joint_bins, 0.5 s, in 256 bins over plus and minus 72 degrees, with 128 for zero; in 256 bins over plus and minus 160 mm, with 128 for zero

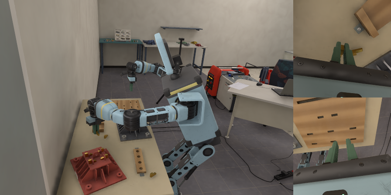R joints 122 69 -81 115 -82 101 31, 440 -351 1012, 1 1 -100, 26 -97 -1, 22. L joints 112 24 -86 66 84 -90 -5, 630 181 903, 1 1 -100, -73 -69 -2, 9. Torso joints 404. Base. Camera 320 1347 1677, -1 -92 -40, -100 -1 5

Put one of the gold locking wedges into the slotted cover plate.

128 128 128 128 128 128 128 51 133 139 130 175 134 121 103 0 127 128 128 128
